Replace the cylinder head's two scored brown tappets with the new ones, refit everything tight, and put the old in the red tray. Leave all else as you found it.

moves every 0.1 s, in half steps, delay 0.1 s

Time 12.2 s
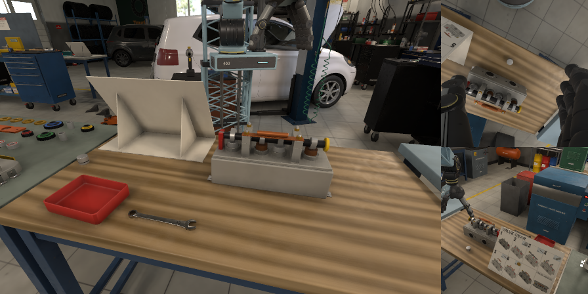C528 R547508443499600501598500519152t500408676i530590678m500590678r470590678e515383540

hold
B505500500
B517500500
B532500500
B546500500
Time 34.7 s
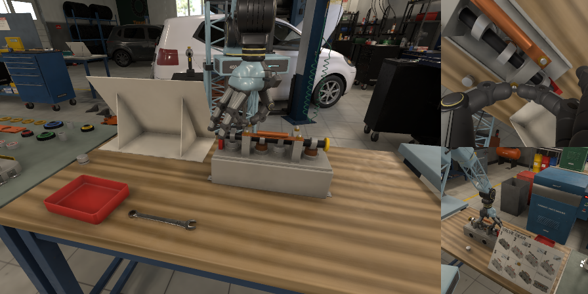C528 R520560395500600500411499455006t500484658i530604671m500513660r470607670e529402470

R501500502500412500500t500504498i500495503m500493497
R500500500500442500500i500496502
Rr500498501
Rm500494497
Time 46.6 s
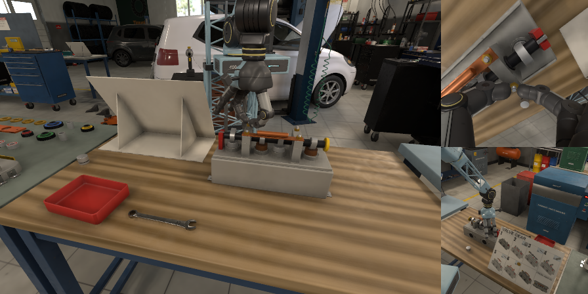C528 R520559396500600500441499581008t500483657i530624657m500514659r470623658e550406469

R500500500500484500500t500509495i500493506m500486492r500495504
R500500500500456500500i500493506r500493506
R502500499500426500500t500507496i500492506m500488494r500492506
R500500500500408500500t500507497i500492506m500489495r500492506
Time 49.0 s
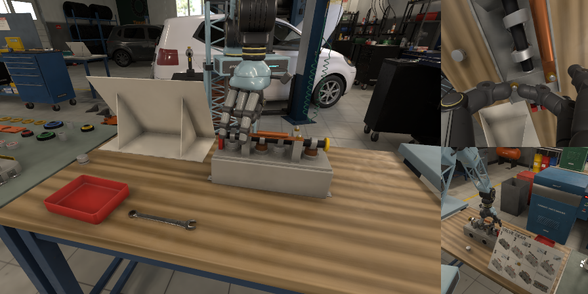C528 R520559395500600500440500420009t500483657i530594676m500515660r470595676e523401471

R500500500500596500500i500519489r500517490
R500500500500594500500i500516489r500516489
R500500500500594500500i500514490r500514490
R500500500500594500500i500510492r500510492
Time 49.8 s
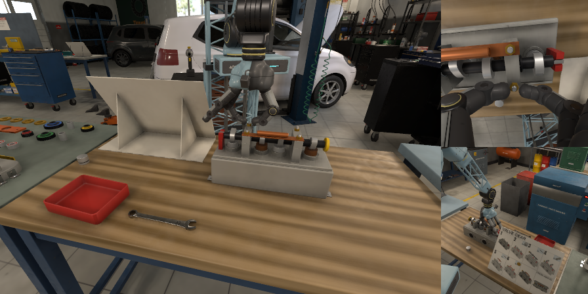C528 R520559395500600500410500543012t500481657i530624658m500517660r470625657e542403470

R500500500501588502500
R500500500501556502500
R500500500
hold
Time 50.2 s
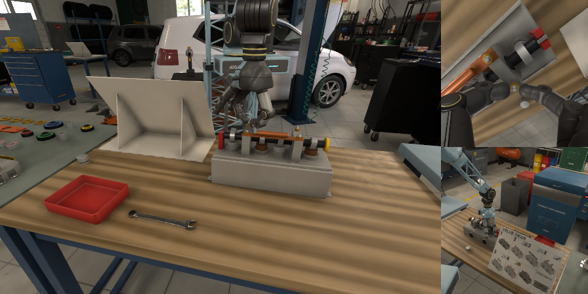C528 R520559395499600501442499581012t500481657i530624657m500517660r470625657e551406469

hold
Rt500501500m500498500
Rt500501501m500499500
R500500500500498500500t500503499i500498502m500495498r500499501
Rt500501500i500501500m500499500r500500499
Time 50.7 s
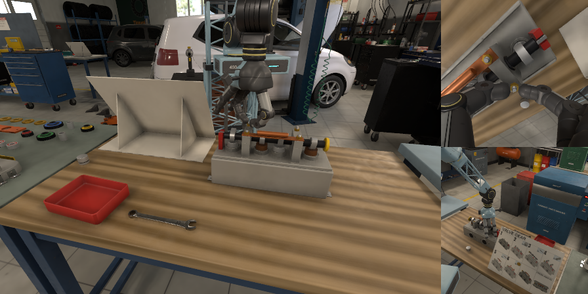C528 R520559395499600501441499581011t500482657i530624657m500516660r470625657e551406469

R500500500500494500500
R500500500500484500500t500502499i500497502m500497499r500499500
R500500500500456500500m500496498r500500499
R500500500500426500500i500498502r500501499
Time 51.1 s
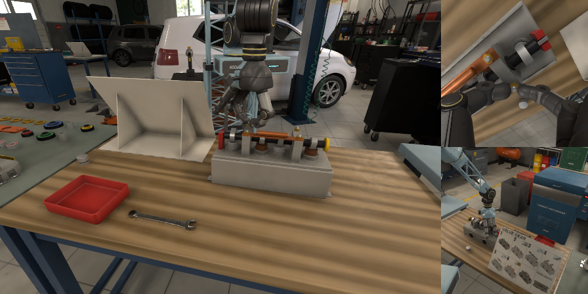C528 R520559395499600501437499578008t500483657i530623659m500514659r470620661e550406469

R500498500500408500500t500502499i500501499m500496498r500502499
R500498500500404500500t500503499i500501499m500495498r500501499
R500498500499404498500i500499501m500494498
R500500500499406498500t500504498i500495503m500493497r500497502
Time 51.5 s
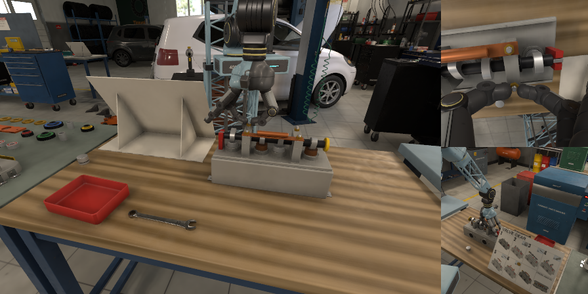C528 R520559395499600500404499529007t500484657i530619662m500514659r470618663e542404470

R500500500500406500500t500504498i500495504m500492496r500494504
R500500500500406500500t500505498i500495504m500491496r500492505
R500500500500406500500t500506497i500493505m500490495r500492505
R501498502500406500500i500495503r500492505
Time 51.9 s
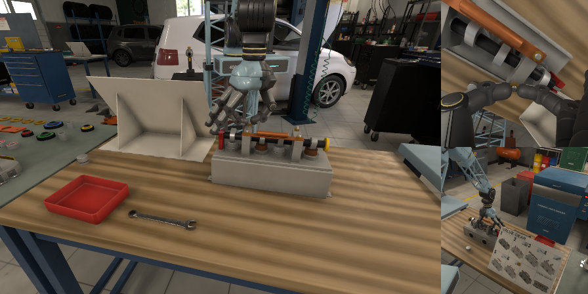C528 R520559395499600500407499462006t500484657i530614666m500514660r470612666e533402470

R501500502500406500500t500506497i500497502m500490495r500492505
R501500502500412500500i500495503m500491495r500492505
R500500500500442500500t500505498i500493504m500491496r500492504
Rt500504498i500495503m500492496r500493503
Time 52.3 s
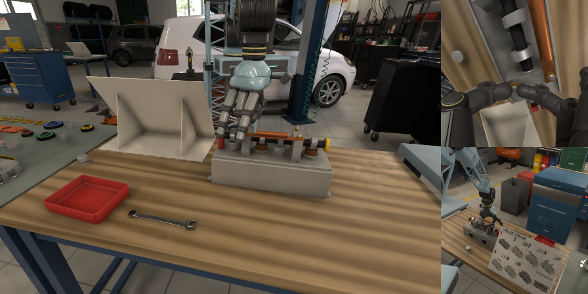C528 R520559395499600499451499413006t500484657i530608670m500513660r470603672e524401471

Ri500496502m500493496r500495502
Ri500496502r500497502
Rt500503499i500498501m500495498r500499501
Rt500501499i500501500m500498499r500501500
R501500502500502500500t500499500i500503499m500501500r500501499
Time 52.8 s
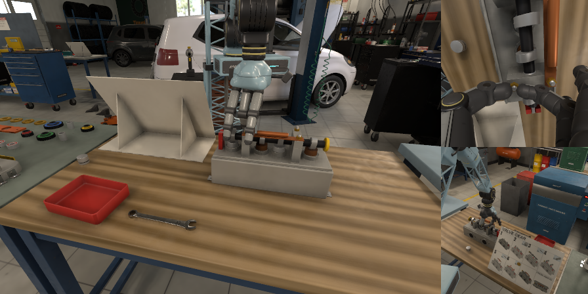C528 R520559395499600500459499409006t500484658i530601674m500513660r470596676e523401471

R501500502500508500500i500502499
R500500500500518500500t500498500m500501500
R500500500500546500500t500498500m500502500e513500500
R498500501500576500500t500497500m500503500
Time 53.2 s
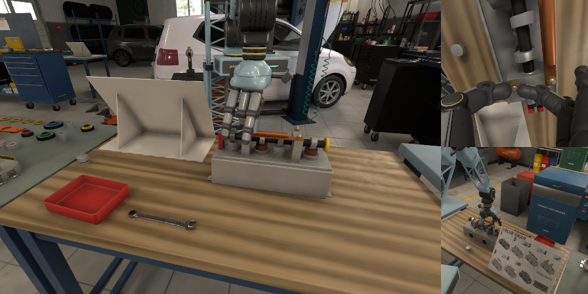C528 R520559395499600500451499413008t500483658i530603673m500514660r470597675e524401471

R498500501500592500500t500498500i500510494r500513493
R500500500500594500500i500513491r500517490
R502500499500594500500i500515489r500516490
R500500500500594500500i500510492r500513491
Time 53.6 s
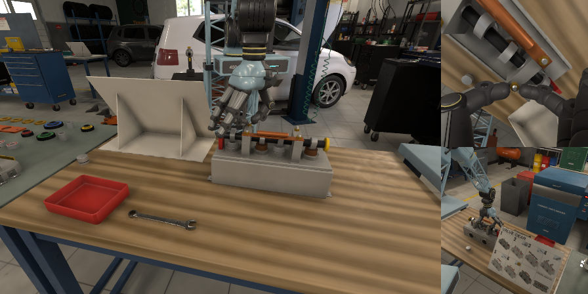C528 R520559396499600500408499460013t500481658i530613667m500517660r470610668e530401470

R500500500500594500500i500509492r500510493
R500500500500594500500r500508494
R500500500500594500500i500505496r500506496
R500502500500594500500i500505496
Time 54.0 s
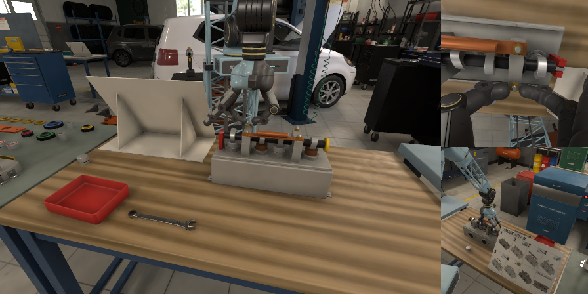C528 R520559396499600500404499526013t500481658i530619662m500517660r470622659e540403470

R500502500500594500500
R499500498500588500500i500503497
R500500500500556500500r500501499
R500500500
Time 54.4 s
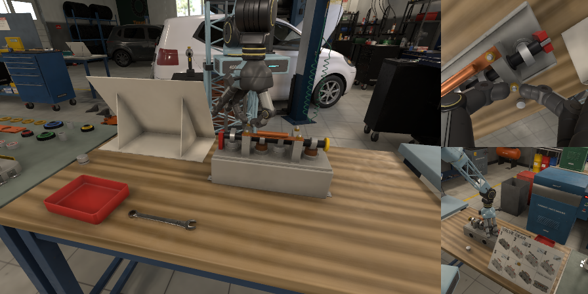C528 R520559395500600500439499579013t500481658i530623658m500517660r470624658e549405470

Ri500501499
hold
Rt500501500m500498500
hold
Rt500503499i500498502m500495498r500500499
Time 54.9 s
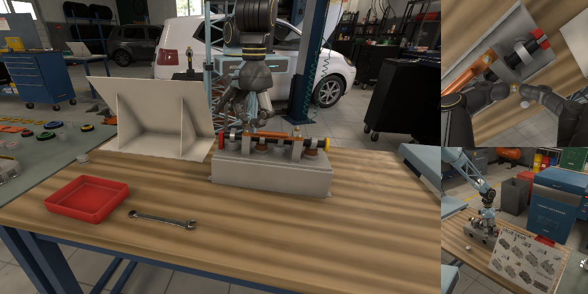C528 R520559395499600500441499581012t500481657i530624657m500516660r470623658e551406470

Rt500501500i500501500m500499500r500501499
R500500500500498500500t500503500m500498500r500502498
R500500500500494500500t500502499i500499501m500496498r500502498
R500500500500484500500i500497503m500496498r500500499
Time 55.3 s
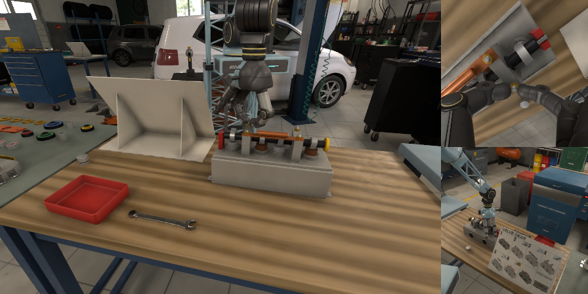C528 R520559395499600500440499580007t500483657i530625657m500514660r470621660e550406470

R500500500500456500500t500502499i500497503m500495498r500499500
R500500500500426500500i500496503r500499500
R500500500500408500500i500495504m500494498r500501500
R500500500500404500500t500503498i500496503m500493497r500501499
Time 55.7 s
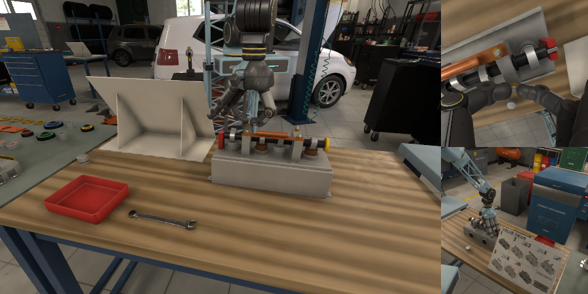C528 R520559395499600500415499553006t500484657i530618663m500513659r470615665e546405470

R500500500500404500500t500504498i500498501m500492497r500500499
R500500500500406500500t500505498i500499501m500492496r500496503
R501500502500406500500i500499500m500491496r500492505
R501500502500406500500t500506497i500499500m500490495r500492505
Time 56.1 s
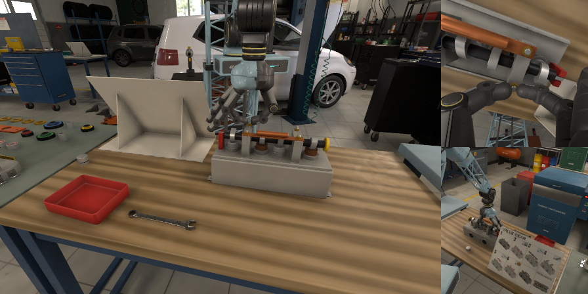C528 R520559395499600500400499495006t500484657i530611668m500513660r470615665e537403470

R501500502500406500500i500498501m500491496r500492505
R501500502500406500500t500504498i500492505r500492505
R501500502499406498500i500492505m500492496r500492505
R501500502499412498500i500493504m500493496r500493503e447496503
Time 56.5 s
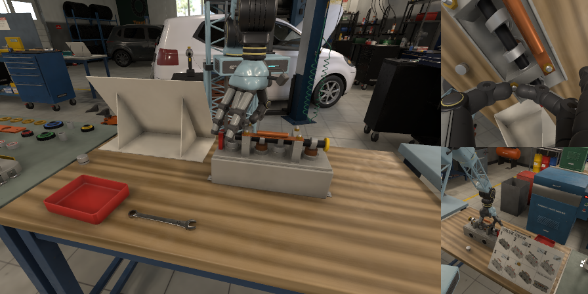C528 R520559395499600500425499434006t500484658i530608670m500513660r470605672e529401470

R501500502500442500500t500503498i500496502m500493497
Ri500497502m500494497r500497501
R501500502500498500500i500497501r500497501
Rr500498501
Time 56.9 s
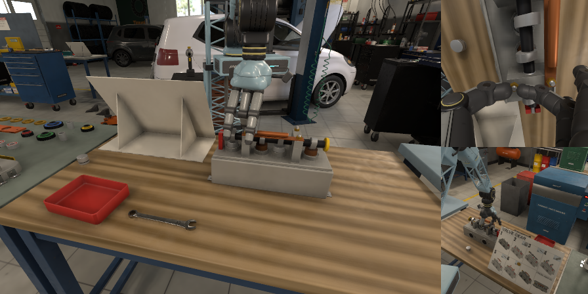C528 R520559395499600499460499408006t500484658i530601674m500513660r470597675e522401471

Rt500502499i500500499m500496498r500499500
Rt500501500i500502499m500498500r500501500
R501500502500504500500t500499500m500501500
R500500500500508500500i500501500
R500500500500518500500t500498500m500501500
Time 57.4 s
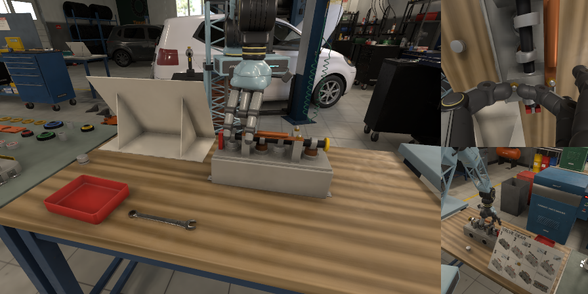C528 R520559395499600499459499409006t500484658i530600674m500514660r470597675e522401471

R498500501500548500500t500498500m500502500
R498500501500576500500t500497500i500508496m500503500r500509495
R500500500502592499500t500498500i500515491r500517490
R502500499502594499500i500514490r500516490
